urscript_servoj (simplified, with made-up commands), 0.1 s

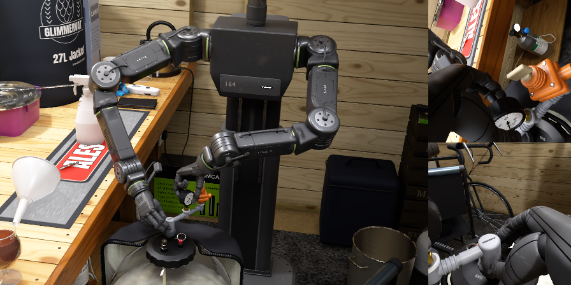R joints 74 50 -124 87 -101 -16 -129, 536 -177 842, 3 69 -72, 99 9 12, 17, tips 12 26 103, 20 56 105, 7 55 105, -8 37 46, -18 36 42. L joints 63 8 -79 75 89 -58 -75, 483 -132 911, 28 -17 -94, 57 82 2, 42, tips 13 -12 105, 20 -66 105, 5 -67 105, -9 -34 55, -18 -33 50. Torso joints 779. Camera 1878 141 1762, -89 -13 -43, -16 99 3
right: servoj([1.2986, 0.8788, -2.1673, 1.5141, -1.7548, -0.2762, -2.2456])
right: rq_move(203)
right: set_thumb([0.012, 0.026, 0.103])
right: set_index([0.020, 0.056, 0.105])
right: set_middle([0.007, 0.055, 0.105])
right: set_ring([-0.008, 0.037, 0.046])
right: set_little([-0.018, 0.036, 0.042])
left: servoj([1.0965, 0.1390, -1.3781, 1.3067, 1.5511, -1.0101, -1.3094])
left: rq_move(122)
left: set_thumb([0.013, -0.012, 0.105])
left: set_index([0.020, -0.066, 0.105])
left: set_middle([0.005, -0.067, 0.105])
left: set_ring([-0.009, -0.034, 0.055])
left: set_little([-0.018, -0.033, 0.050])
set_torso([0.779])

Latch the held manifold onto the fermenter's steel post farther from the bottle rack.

right: rq_move(250)
right: set_thumb([0.022, 0.071, 0.070])
right: set_index([0.016, 0.030, 0.093])
right: set_middle([0.003, 0.028, 0.089])
right: set_ring([-0.009, 0.036, 0.047])
right: set_little([-0.018, 0.036, 0.043])
left: servoj([1.0923, 0.1361, -1.3785, 1.2974, 1.5499, -1.0062, -1.3180])
left: set_index([0.020, -0.067, 0.105])
